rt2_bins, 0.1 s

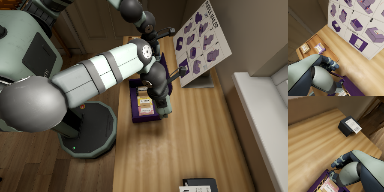R 590 -134 979, 18 51 -84, 19 -86 -48, 13, tips 12 34 100, 17 56 106, 3 64 104, -9 76 102. L 574 85 979, 26 -47 -85, -7 -88 47, 40, tips 11 -17 104, 17 -67 106, 3 -71 105, -9 -77 102. Base. Camera 501 -372 1476, 0 48 -88, 100 -1 0

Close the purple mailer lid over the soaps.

0 127 128 128 138 135 121 160 127 116 131 128 134 128 128 131 128 128 129 128 127 127 128 116 133 135 135 128 132 129 128 125 128 128 127 128 128 128 128 128 128 128
